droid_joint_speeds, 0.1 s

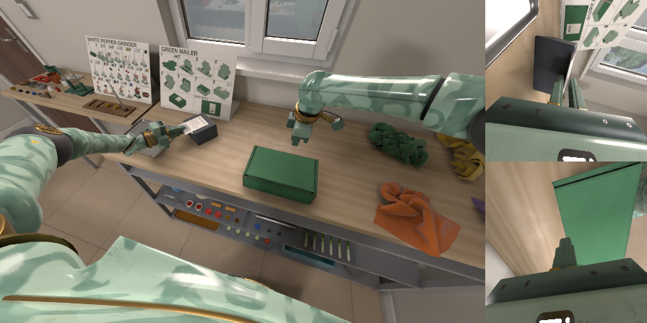R joints 102 7 -112 68 119 -80 -7, 568 -29 156, 16 1 -99, -99 0 -16, 0. L joints 69 55 -119 49 -110 -65 146, 586 440 77, 81 -57 -17, 14 -10 99, 11. Torso joints 385. Base. Head 17 52. Camera 123 23 565, 59 18 -78, 29 -96 0

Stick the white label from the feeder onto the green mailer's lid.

[0.00, 0.00, 0.00, 0.00, 0.00, 0.00, 0.00, 1.00, 0.00, 0.02, 0.00, 0.03, 0.00, 0.01, -0.02, 0.93, 0.000, 0.000, 0.000, 0.00, 0.00, 0.00]
